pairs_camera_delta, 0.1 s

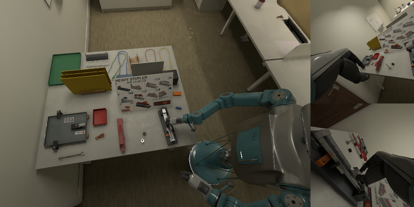R 96 128 1087, -42 5 91, -90 8 -42, 1, tips 15 36 124, 16 59 125, 7 45 63. L 139 339 692, -39 16 91, 73 65 20, 10, tips 15 -29 124, 15 -64 125, 6 -43 74. Base. Camera 1966, 5 -42 -91

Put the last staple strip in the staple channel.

R: position x=+0 y=+2 z=+5 grip=-1 thumb thumb_x=+1 thumb_y=+11 thumb_z=-3 index index_x=+2 index_y=-11 index_z=-4 middle middle_x=+0 middle_y=+0 middle_z=+0 | L: position x=+0 y=+0 z=+0 thumb thumb_x=+0 thumb_y=+0 thumb_z=+0 index index_x=+0 index_y=+0 index_z=+0 middle middle_x=+0 middle_y=+0 middle_z=+0 | base forward=+0 left=+0 turn_left=+0.0
